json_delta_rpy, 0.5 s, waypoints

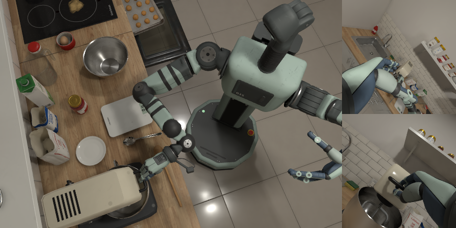R 603 -224 1182, 71 -27 -65, 51 -44 74, 0, tips 14 40 101, 13 58 106, 6 37 53, -9 36 47. L 408 131 1572, 0 -100 -7, -90 -3 42, 81, tips 13 10 103, 18 -89 104, 3 -89 105, -11 -90 102. Camera 658 -88 2235, -29 -14 -95, -44 90 0

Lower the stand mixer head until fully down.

{"right": {"position": {"x": -29.7, "y": 16.4, "z": 37.8}, "rotation": {"roll": -0.2, "pitch": -0.1, "yaw": 0.3}, "grip": 0.47, "thumb": {"thumb_x": -1.0, "thumb_y": -33.8, "thumb_z": 3.7}, "index": {"index_x": 0.4, "index_y": 20.9, "index_z": -1.7}, "middle": {"middle_x": 0.0, "middle_y": -1.1, "middle_z": 8.9}, "ring": {"ring_x": 1.0, "ring_y": -3.1, "ring_z": 8.5}}, "left": {"position": {"x": -0.1, "y": 0.4, "z": -0.1}}}
